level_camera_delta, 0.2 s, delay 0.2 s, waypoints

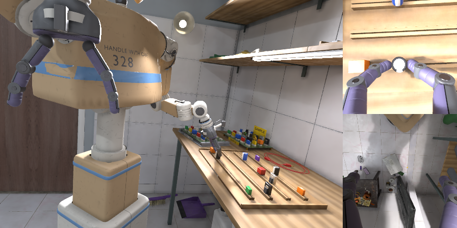R -160 65 336, 0 100 0, 98 0 18, 126, tips 0 -74 146, 0 74 147. L 268 353 973, 51 86 8, 15 0 -99, 24, tips 0 19 146, 0 -21 146. Base. Camera 1204, 2 19 98, 99 -11 0

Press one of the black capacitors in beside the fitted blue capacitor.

R500500500t500500500i500500500 L500499499500500500480t500477490i500533485 B500500500
